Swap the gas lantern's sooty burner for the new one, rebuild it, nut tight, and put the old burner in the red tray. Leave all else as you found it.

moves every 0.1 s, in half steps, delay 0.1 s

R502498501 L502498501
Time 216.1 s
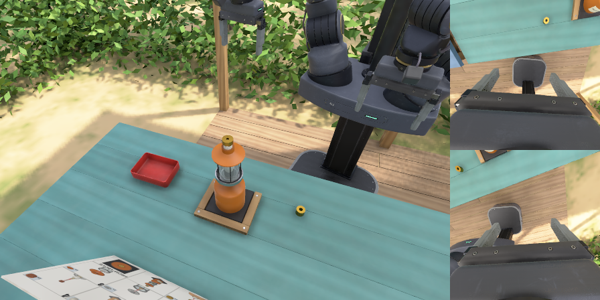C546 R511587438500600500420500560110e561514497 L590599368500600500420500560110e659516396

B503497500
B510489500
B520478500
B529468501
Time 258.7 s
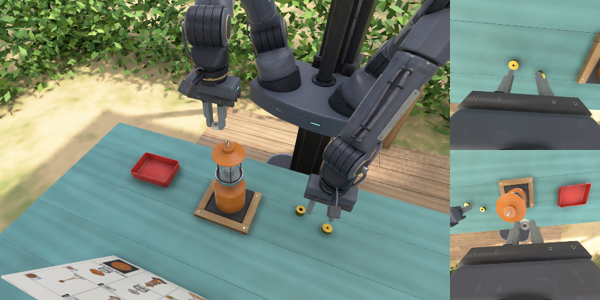C546 R489607375500600500409500541021e506523448 L556655342500600500409500541046e595533368

R444570565 L434422527
R447574563 L437420526
R448576561 L439418527
R449580559 L437416526
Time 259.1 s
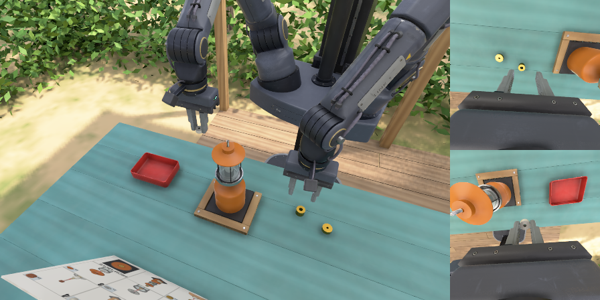C546 R477622388500600500409500541021e500524452 L542639347500600500409500541046e594527375

R449582559 L437418526
R451580556 L438420524
R450582557 L437418526
R452580558 L437420526
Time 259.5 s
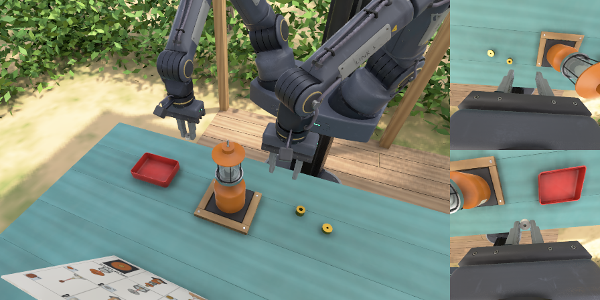C546 R466640400500600500409500541021e492529452 L529621352500600500409500541046e592525381

R453578557 L437424526
R450580557501502503500 L432426528
R449580559 L426432529
R449578559 L420450533
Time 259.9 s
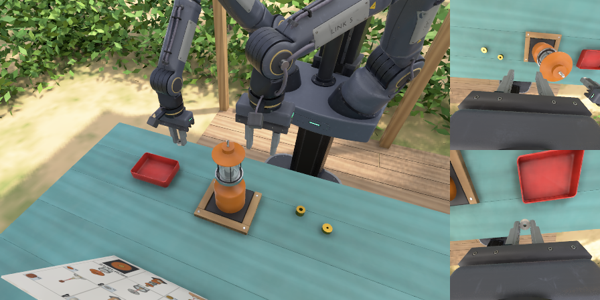C546 R455657412500600501409500541021e483536451 L514606358500600500409500541046e585525385

R450572557 L417468534
R459558549 L432496528
R470540536 L454514519
R485520519 L479516510
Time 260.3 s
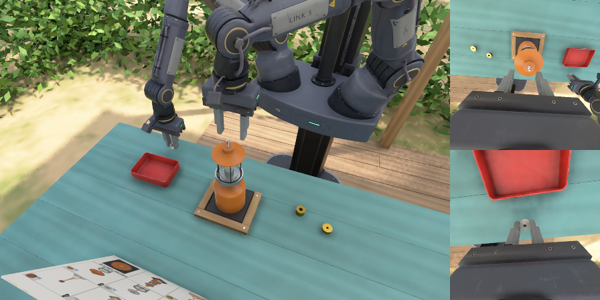C546 R446670422500600500409500541021e475545453 L500604363500600500409500541046e573531387

hold
hold
hold
hold
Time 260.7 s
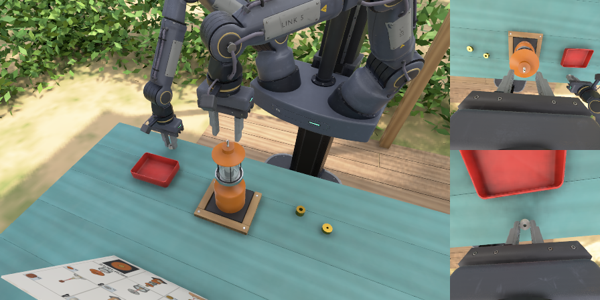C546 R445671423499600500409499541021e474545453 L499605364500600500409500541046e572532387

hold
R503498499 L504498500
R504498497 L505498498
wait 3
R504506502 L504512502
R504514500 L504526502
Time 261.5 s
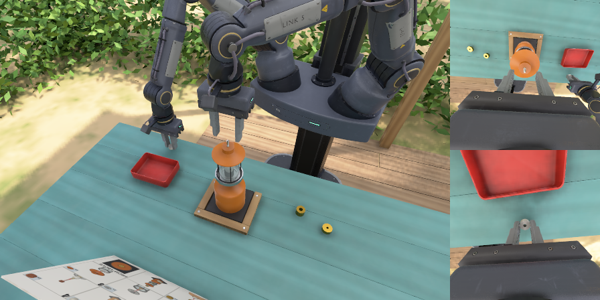C546 R446671422499600500409499541021e474546453 L499605363500600500409500541046e573532387

R504518500 L504540500
R503516499 L503542499
R502512501 L503534499
R502510501 L504524502
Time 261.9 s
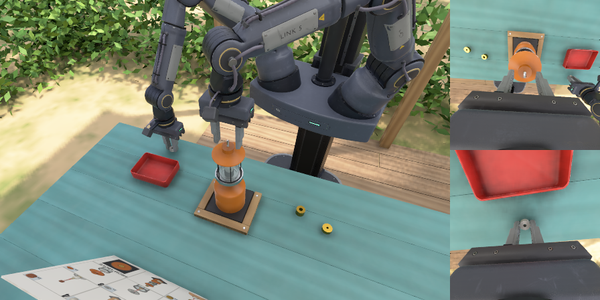C546 R446675422499600500409499541021e473548451 L499613363500600500409500541046e571533386

L504512502
hold
hold
R502498501500500500513 L503498499500500500479
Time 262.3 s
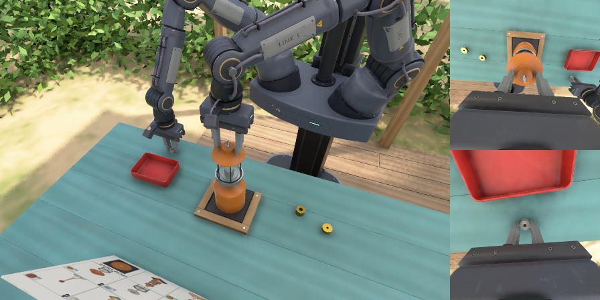C546 R446676422500600500409499541021e473549451 L499616363500600500409500541046e571534386

hold
hold
hold
hold
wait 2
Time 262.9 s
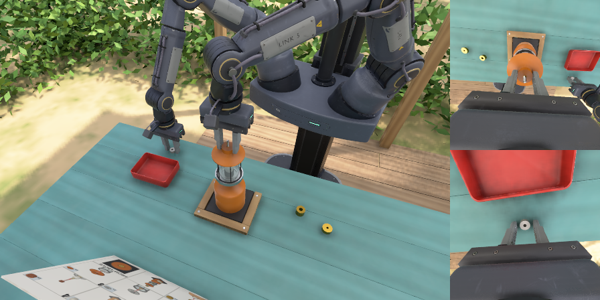C546 R446676422500600500409499541034e472549451 L499616363500600500409500541031e571534386

hold
R503488499 L504488502
R503476499 L504476502
R504462500 L502454501
R505456498500500500497 L502436501
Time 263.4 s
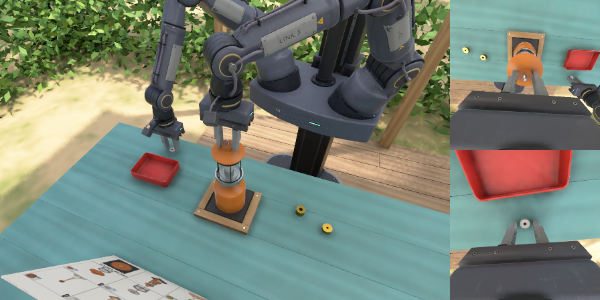C546 R446672422500600500409499541034e474546453 L499611363500600500409500541031e572533387

R518450482 L504424502
R534448466 L507428499
R546436450 L525440482
R552426444 L546462463
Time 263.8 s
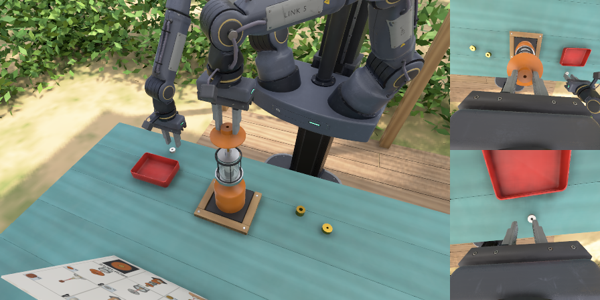C546 R451661416499600500409499541031e481538452 L501597362500600500409500541031e575530388

R556420444 L562502449
R557416442 L569538446
R554416444 L564568450
R551418445 L553582458
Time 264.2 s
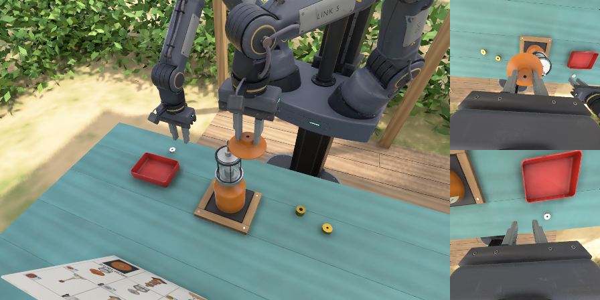C546 R463644404499600500409499542031e491530452 L513603351500600500409500541031e583527383

R550418447 L545592465
R548416446 L539596468
R551416445 L538598470e501524464
R552418444 L537598472
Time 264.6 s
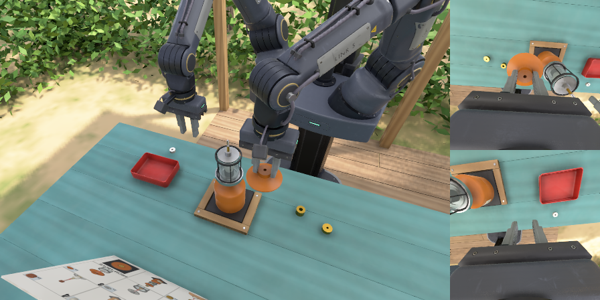C546 R473626392499600500409499542031e499524453 L522624344500600500409500541031e585531377

R554420444 L537596472
R554422444 L536596474
R555424441 L537598472
R561430435 L538600470
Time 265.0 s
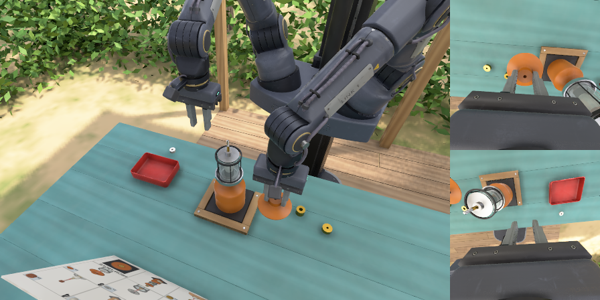C546 R483612382499600500409499542031e503523451 L528642339500600500409500541031e584535371

R565448430 L539594468
R567468427 L542592468
R555494441 L537574472
R539514459 L529552479
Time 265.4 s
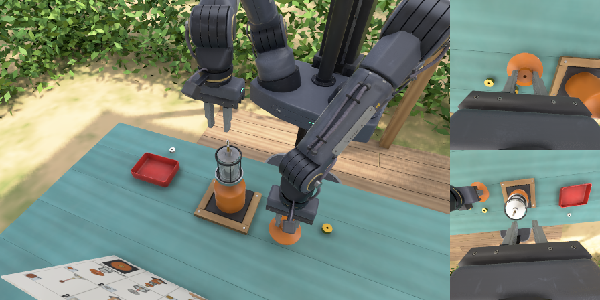C546 R496602367500600501409499541031e509524443 L536662332500600501409500541031e582545363

R519516481498498499500 L516524490
hold
R500500504
hold
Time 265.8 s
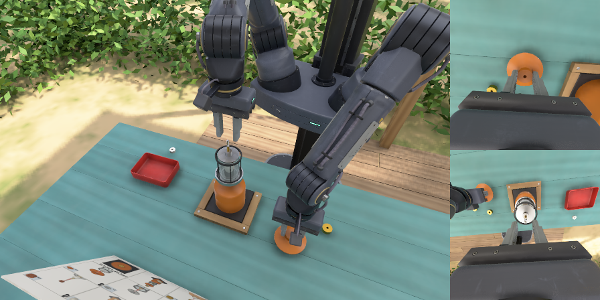C546 R499605363500600500409500541031e511526438 L539667330500600500409500541031e582549360

hold
hold
L499498502
R498500504 L496498503
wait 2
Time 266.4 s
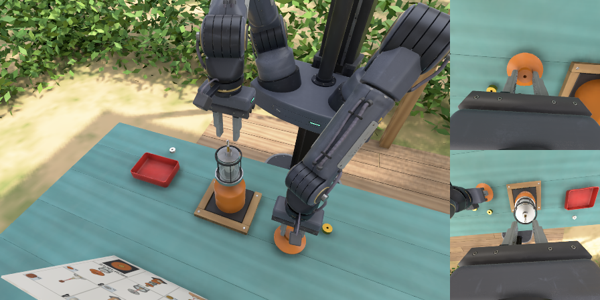C546 R499605363500600500409500541031e510526439 L539667330500600500409500541031e581549360

hold
R501510503 L502502501
R501522503 L502508501
R501536503 L502514501
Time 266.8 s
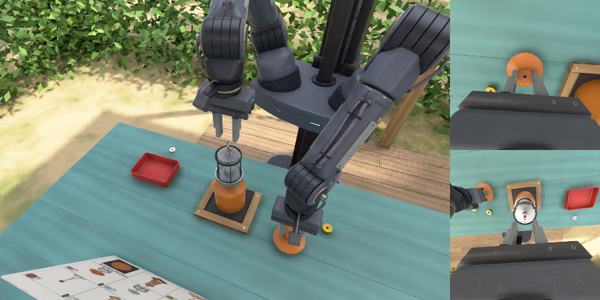C546 R499607363500600500409500541031e510526438 L539668330500600500409500541031e581550360

R501542503 L501516503
R501544503 L501512503
R502542501 L502508501
R502534501 L502506501
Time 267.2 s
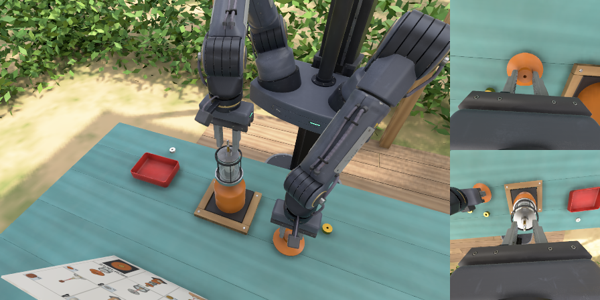C546 R499617363500600500409500541031e509528436 L539671330500600500409500541031e580552359

R501522503 L499504502
R501510503 L499502502
hold
hold
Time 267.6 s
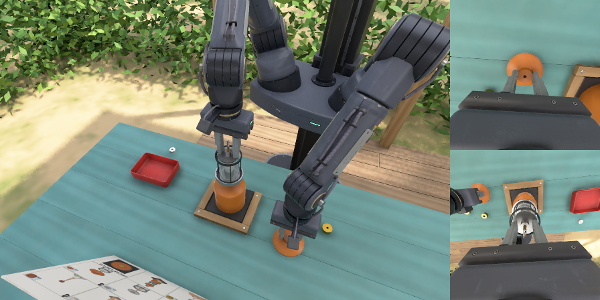C546 R499620363500600500409500541031e509529435 L539672330500600500409500541031e580552359

R501498503500500500482 L502498501500500500513
hold
hold
hold
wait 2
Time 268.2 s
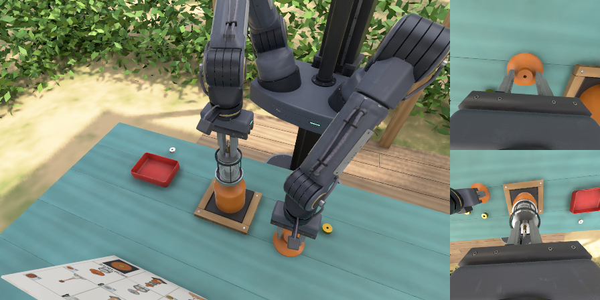C546 R499620363500600500409500541017e509529435 L539672330500600500409500541044e580552359

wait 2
R500488500 L501488503
R502474501 L501476503
R501450503 L499462502
R501434503 L496452503500500500540
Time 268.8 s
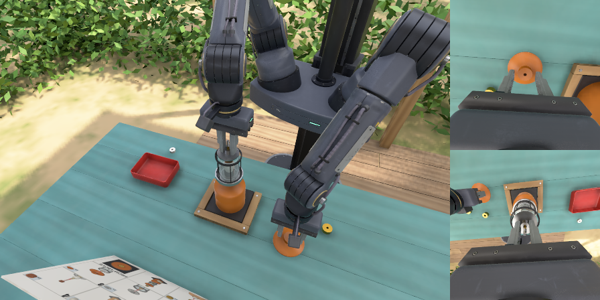C546 R499615363500600500409500541017e510528436 L539668330500600500409500541044e581550360

R501422503 L480448499
R499426506 L461446498
R485448528 L444436500
R469482556 L435426504
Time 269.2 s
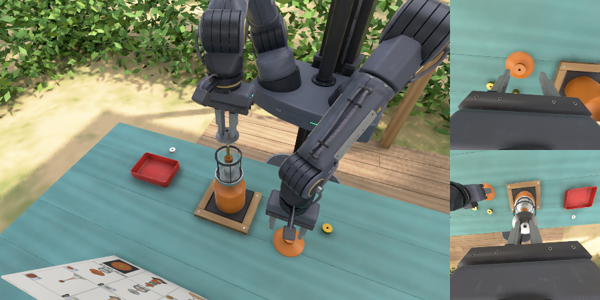C546 R498601365500600500409500541017e510524441 L531656330500600500409500541077e581546363

R456518576 L435420509
R452544583 L435416513
R456566576 L440418521
R462578568 L440416525
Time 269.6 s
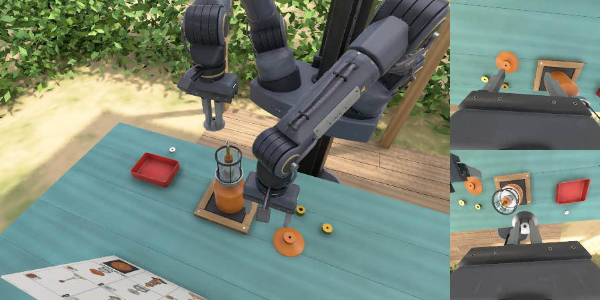C546 R488609381500600500409500541017e506521452 L518639332500600500409500541084e577543369

R467588559 L444418530
R469590556 L447418533
R472592553 L452420540
R472596553 L453418548
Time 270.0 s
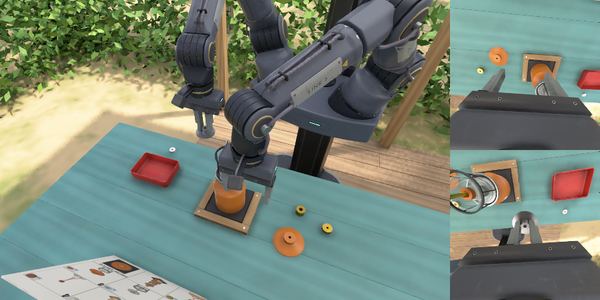C546 R481628392500600500409500541017e501523453 L506622339500600500409500541084e573541375

R473596551 L457422557
R472594549 L463430562
R472594549 L475440575
R472592551 L486454583
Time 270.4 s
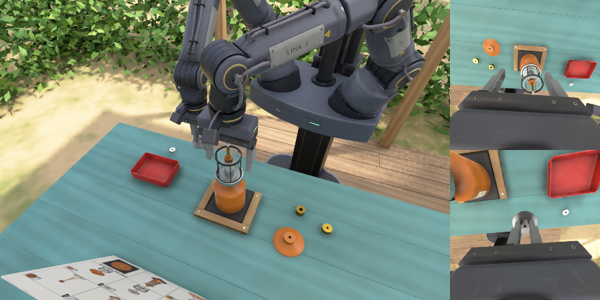C546 R475649403500600500409500541017e494529449 L498608351500600500409500541084e570537382

R471592555 L501476577
R471584555 L512498556
R475570548 L512504529500500500500
R483548534 L506500510
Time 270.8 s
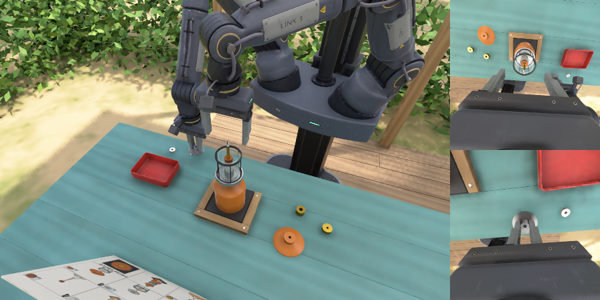C546 R469667414500600500409500541017e485538446 L499605364500600500409500541084e572532388

R491524518
hold
hold
hold
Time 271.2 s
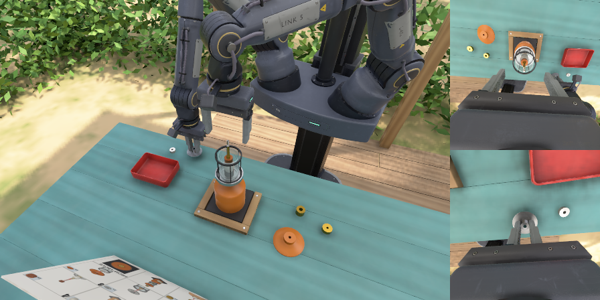C546 R468670416500600500409500541017e483540445 L499605364500600500409500541084e572532388

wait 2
R503496499 L504500500
R504496497
hold
L503498499
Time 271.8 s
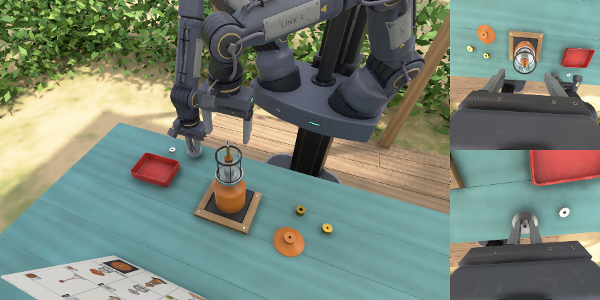C546 R468670416500600500409500541017e483540445 L499605364500600500409500541084e572532388

hold
L503500499
R502504501 L504514500
R502510501 L504528500
R502514501 L502544501e494512486
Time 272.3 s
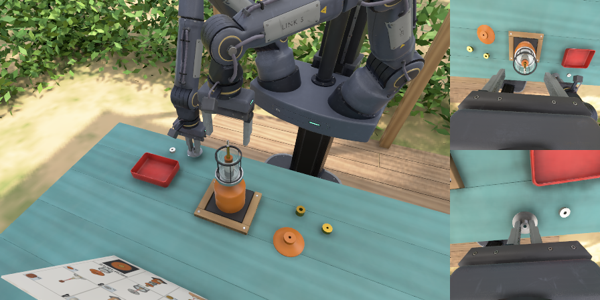C546 R468671416500600500409500541017e483541445 L499608363500600500409500541084e572532387

R502514501 L502554501
R502512501 L502558501
R502508501 L502558501
R504506502 L502546501
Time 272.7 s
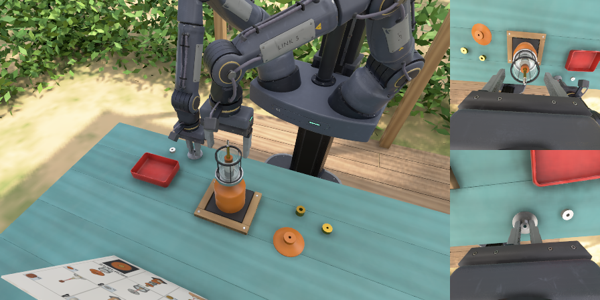C546 R468674416500600500409500541017e482543443 L499620363500600500409500541084e570535385

R504506502 L504530500
L504514500
hold
L502498501
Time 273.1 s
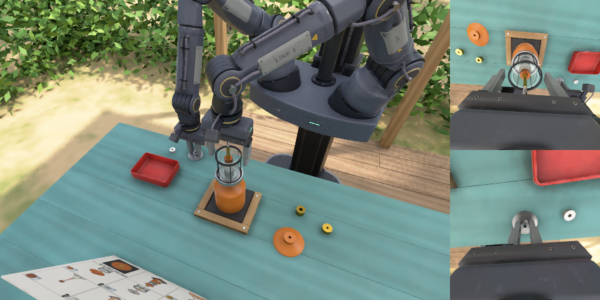C546 R468675416500600500409500541017e482544442 L499625363500600500409500541084e569536384

R500498500500502500513 L502498501500500500481
hold
hold
hold
hold
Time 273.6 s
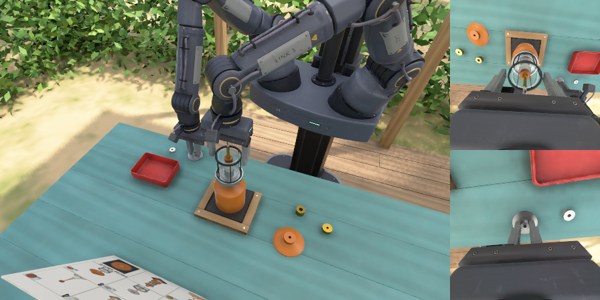C546 R468675416500600500409500542022e482544442 L499625363500600500409500541069e569536384

hold
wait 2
R502486501 L502486501
R504474502 L502472501
R504460500 L504450502
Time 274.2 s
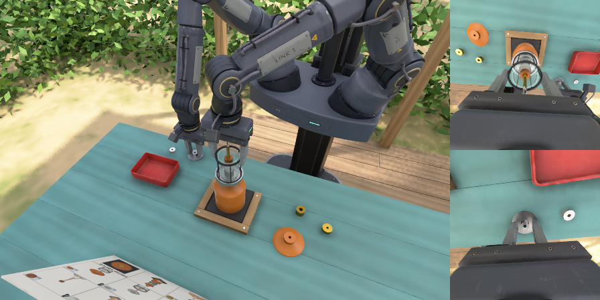C546 R467673416500600500409500542030e482542444 L499623363500600500409500541069e569536385

R504456500500498500540 L504434502
R504466497 L502416501
R506482497500500500500 L502410501
R507490495 L502408501
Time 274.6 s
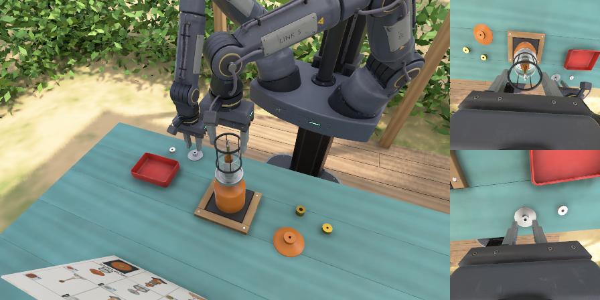C546 R468666415500600500409500541041e485537447 L499609363500600500409500541069e572532387

R510488494 L503408499
R511484492 L504414502
R514482489 L508422502
R517478484 L531446509
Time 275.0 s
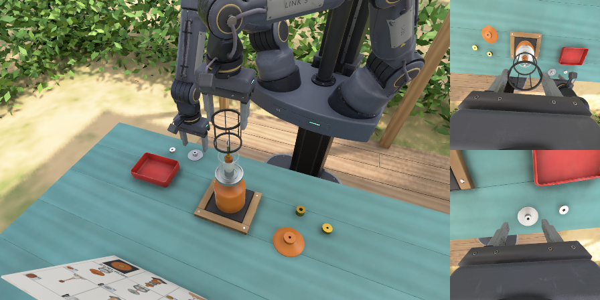C546 R470664414500600500409500541070e487535447 L499590364500600500409500541069e574530389

R521472482 L560478515
R525464477 L583512523
R532458474 L588538525
R534452470 L580562524
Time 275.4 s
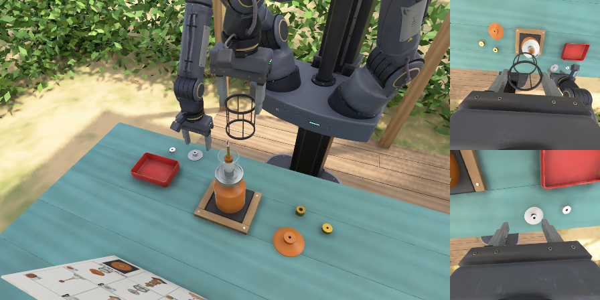C546 R474658410500600500409500541070e491531447 L511588367500600500409500541069e588521391

R535448467 L571578519
R537442463 L563588517
R540440462 L554588517
R543432457 L553594516
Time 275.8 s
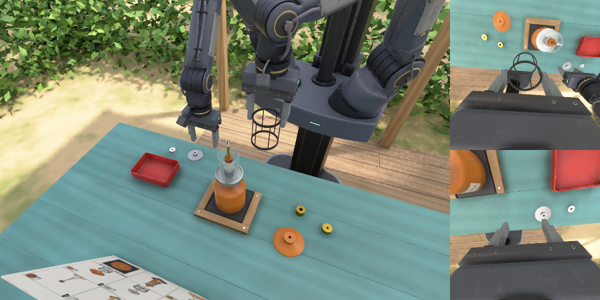C546 R481647402500600500409500541070e498526449 L525605371500600500409500541069e596518391

R544428455 L549594514
R544422451 L545594512
R544420451 L543594513
R543416448 L545596514
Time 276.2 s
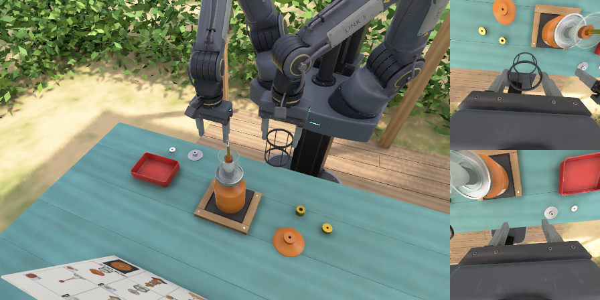C546 R490631392500600500409500541070e505522451 L535625374500600500409500541069e595519389

R542414445 L545598514
R538418443 L543596513
R533418436 L543594513
R524428427 L535576511
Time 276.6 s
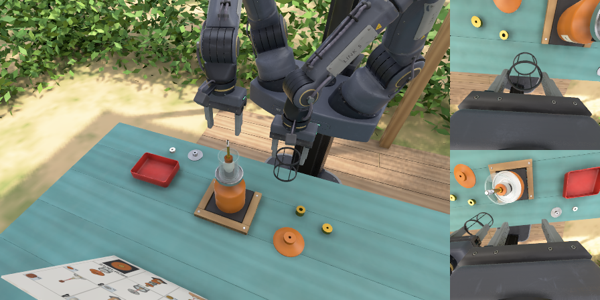C546 R498614381500600500409500541070e510520449 L544646376500600500409500541069e587524385

R514440421 L525554508
R499472432 L513526505
R489496447 L505508503
R490506472
